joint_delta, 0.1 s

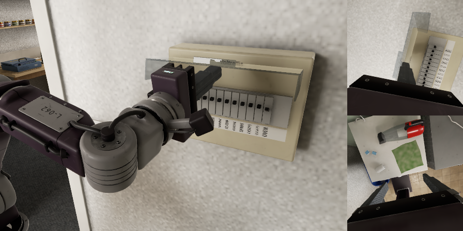R joints 0 31 64 0 85 0, 490 -187 1277, 0 0 -100, 0 -100 0, 110. L joints 0 24 78 -101 85 13, 498 440 1571, 14 98 17, 2 17 -99, 0. Torso joints 833. Camera 658 -21 1705, -43 81 -41, 89 46 -1

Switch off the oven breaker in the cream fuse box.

R499505493500502501500 L524564436489472505500
